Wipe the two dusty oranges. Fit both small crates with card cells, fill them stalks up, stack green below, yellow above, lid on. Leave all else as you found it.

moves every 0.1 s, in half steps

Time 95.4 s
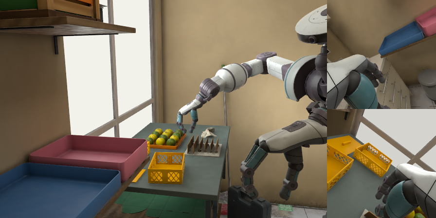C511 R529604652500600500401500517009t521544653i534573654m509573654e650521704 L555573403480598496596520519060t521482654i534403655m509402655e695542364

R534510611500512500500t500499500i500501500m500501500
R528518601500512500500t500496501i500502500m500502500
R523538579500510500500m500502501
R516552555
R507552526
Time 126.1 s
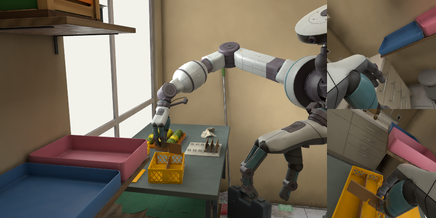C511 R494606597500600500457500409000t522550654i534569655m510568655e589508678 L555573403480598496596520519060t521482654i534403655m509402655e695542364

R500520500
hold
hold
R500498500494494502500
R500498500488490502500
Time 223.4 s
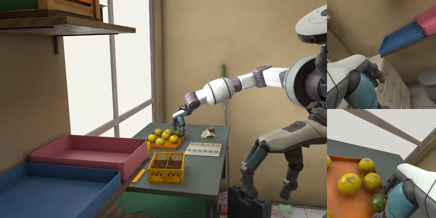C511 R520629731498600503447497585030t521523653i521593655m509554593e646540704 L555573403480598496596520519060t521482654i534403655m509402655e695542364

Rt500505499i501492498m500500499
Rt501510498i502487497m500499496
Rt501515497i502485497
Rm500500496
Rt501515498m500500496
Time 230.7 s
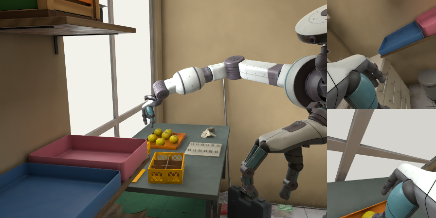C511 R474608711498600503448496586032t522521653i522595655m509554593e602526690 L555573403480598496596520519060t521482654i534403655m509402655e695542364

R546506598
R544504596e547516526
R542506594e541518520
R537520579502498500500
R530532561
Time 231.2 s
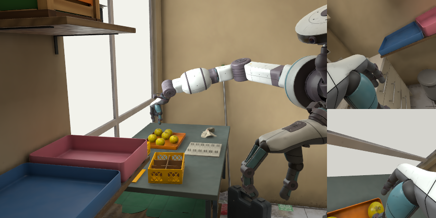C511 R485610735498600503447496585032t522522653i522595655m509554593e612530695 L555573403480598496596520519060t521482654i534403655m509402655e695542364

R517538535
R507536516
R500524504
hold
hold
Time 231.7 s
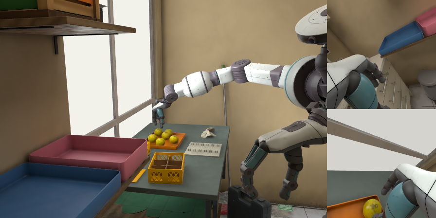C511 R487618740498600504447496585032t522522653i522595655m509554593e612531695 L555573403480598496596520519060t521482654i534403655m509402655e695542364

hold
R500526498t500498500i500502499
R498550498
R498560500i500502500
R496546500
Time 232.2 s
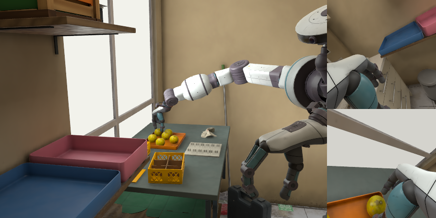C511 R487625739498600504447496585035t521520653i522597654m509554593e610533694 L555573403480598496596520519060t521482654i534403655m509402655e695542364

R500528500t500499500
hold
hold
hold
Rt500502500i500498500
Rt500505500i500495500
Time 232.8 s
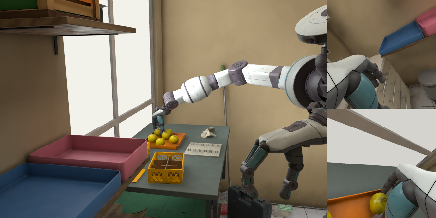C511 R487629739498600504447495585035t522520653i522597655m509554593e609534694 L555573403480598496596520519060t521482654i534403655m509402655e695542364

Ri500495500
Rt500504500i501495500
Rt500501500i500497500
Rt500506499i501492499m500500498
Rt501512498i501488498m500499496
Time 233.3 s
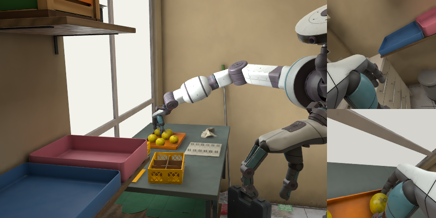C511 R487629739498600504447495585030t521523653i522592655m509554593e609534694 L555573403480598496596520519060t521482654i534403655m509402655e695542364

Rt501514498i502486498
Rt501515498i502485498m500500496
R500500500m500500496
R500502500m500500496
R500500500i502486497m500500496
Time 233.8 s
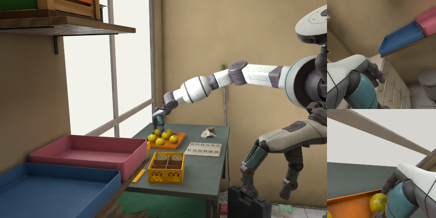C511 R487629739498600504447495585027t522524653i522590655m509553586e608534694 L555573403480598496596520519060t521482654i534403655m509402655e695542364

R500496500
R500472500m500500496
R500442498
R500414490
R503404474498498500500m500501498
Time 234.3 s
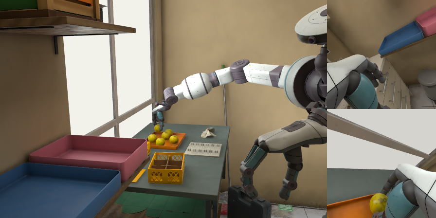C511 R487621739498600504447495585027t522524653i522590655m509553581e612531695 L555573403480598496596520519060t521482654i534403655m509402655e695542364

R506422442
R509452412500498500500
R510480394m500502499
R510492388500498500500
R512500386e508504504
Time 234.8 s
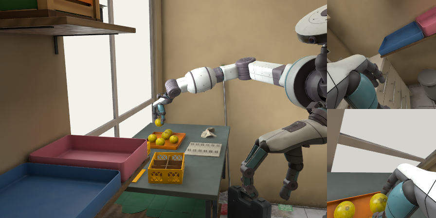C511 R489607718497600504446495584028t522524653i522590655m509556579e619528698 L555573403480598496596520519060t521482654i534403655m509402655e695542364

R512500384498498498500
R514500386498498498500
R512498386
R512500386498498498500
R510500384
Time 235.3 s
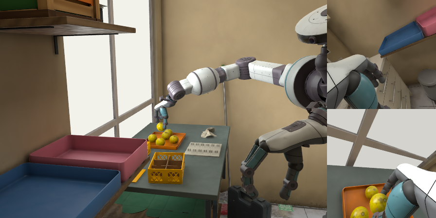C511 R492607689497600504444495583028t522524653i522590655m509556579e618527697 L555573403480598496596520519060t521482654i534403655m509402655e695542364

R512498386498498498500e472492489
R512498386
R512498386500496498500
R512498386
R512498388
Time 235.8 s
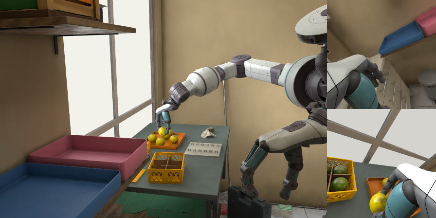C511 R496606660497600504442495582028t522524653i522590655m509556579e609523693 L555573403480598496596520519060t521482654i534403655m509402655e695542364

R512498388498498498500e451488474
R512498388
R512498388
R512498388500498500500
R512498388e438486458
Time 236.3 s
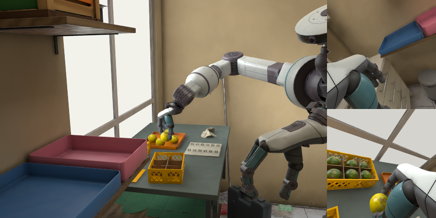C511 R499605631497600504442495581028t522524653i522590655m509556579e595519685 L555573403480598496596520519060t521482654i534403655m509402655e695542364

R512498388
R510496388498498498500
R512500388
R510496388500498500500
R512496388500496500500t502515498e434494433
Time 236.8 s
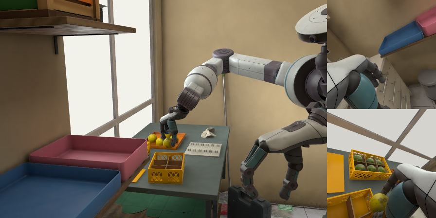C511 R502605605497600503441496580028t522524653i522590655m509556579e578515670 L555573403480598496596520519060t521482654i534403655m509402655e695542364

R512496388
R514498390
R510494392
R510506404498498498500e449502432
R507516420e456510438
